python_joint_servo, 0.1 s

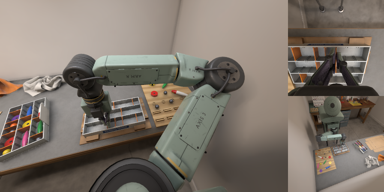R joints 60 108 -66 137 -61 92 82, 505 75 858, 0 0 -100, 0 100 0, 2. Torso joints 531. Base. Head -14 46. Camera 234 -20 1261, 67 -17 -72, -24 -97 0
arm.servo_j([1.040, 1.881, -1.153, 2.397, -1.058, 1.610, 1.433])
arm.gripper.move(0.002)
torso.move(0.531)
base.move(0.000, 0.000, 0.000)
head.move(-0.245, 0.803)

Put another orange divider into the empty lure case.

arm.gripper.move(0.000)
head.move(-0.244, 0.803)
